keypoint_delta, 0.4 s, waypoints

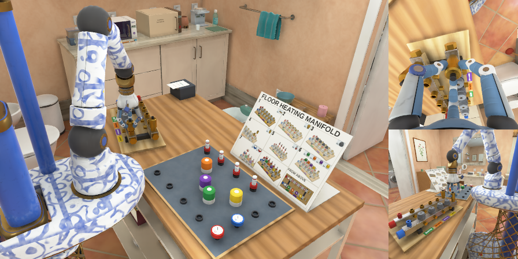R -271 678 1154, -1 100 1, -93 -1 37, 26, tips 0 -21 146, 18 10 146, -19 11 146. Base. Camera 801, 1 52 85, 100 -1 0

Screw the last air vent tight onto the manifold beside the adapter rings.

R500502500467500488532500514t500512495i485492493m515490493 B500500500
